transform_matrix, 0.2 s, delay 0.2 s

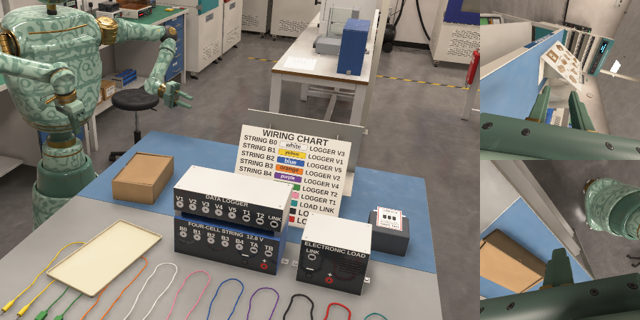R 448 -187 192, 0 18 -98, -100 0 0, 0. L 450 372 153, 98 14 -14, 14 3 99, 31. Base. Camera 1821 -1012 893, -54 70 -46, 77 63 5
right matrix: 0.000 -1.000 -0.001 0.448 -0.985 0.000 0.175 -0.187 -0.175 0.001 -0.985 0.192; gripper: 0.000
left matrix: -0.143 0.140 0.980 0.450 0.990 0.029 0.140 0.372 -0.009 0.990 -0.142 0.153; gripper: 0.031
base: 0.000 0.000 0.000

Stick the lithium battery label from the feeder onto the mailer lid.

right matrix: 0.000 -1.000 -0.002 0.449 -0.985 0.000 0.174 -0.187 -0.174 0.002 -0.985 0.192
left matrix: -0.143 0.140 0.980 0.451 0.990 0.030 0.140 0.372 -0.009 0.990 -0.143 0.153
base: -0.027 0.087 -0.120
